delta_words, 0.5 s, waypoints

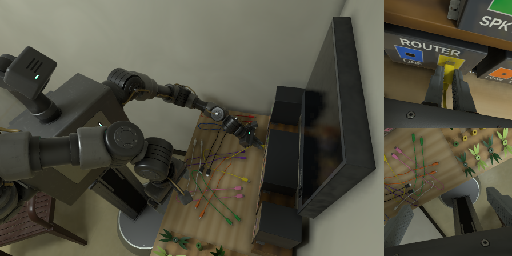R -136 617 224, 0 100 0, -56 0 -83, 110. L 224 1031 607, 71 66 -23, -31 0 -95, 14. Base. Camera 1084, -11 80 59, 99 13 0

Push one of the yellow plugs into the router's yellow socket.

R down 1 near 1 tipaway 0 L right 19 up 1 near 5 tipright 1 close 14 B500500501
